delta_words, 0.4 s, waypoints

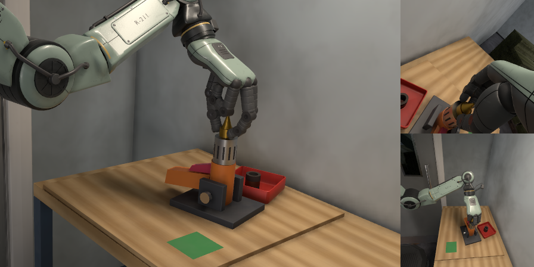R 72 270 965, 0 100 0, 79 0 -61, 22, tips 18 34 149, 30 76 150, 7 75 150, -14 52 67. Camera 450, 2 29 96, 100 -8 0

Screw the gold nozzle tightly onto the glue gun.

R right 0 ccw 17 open 3t501499500i500501500m500501500r500500500
